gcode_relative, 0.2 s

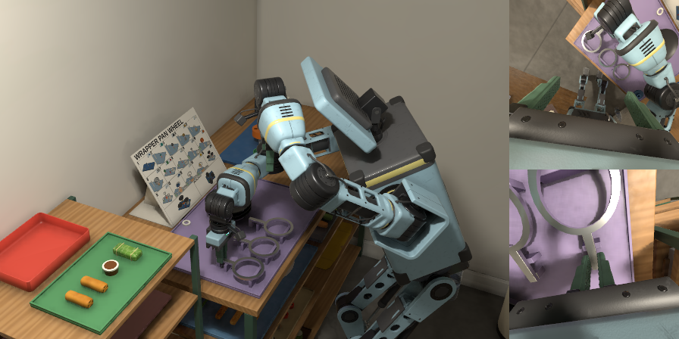R 568 53 872, 0 0 -100, 51 86 0, 13. L 425 76 1266, 0 0 -100, 0 -100 0, 110. Base. Camera 573 1596 2193, -6 -84 -54, -100 7 0

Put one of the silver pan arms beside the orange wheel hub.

T1 G91 G1 X-1.7 Y-9.5 Z21.5 A0.0 B0.0 C-1.7 S0.3
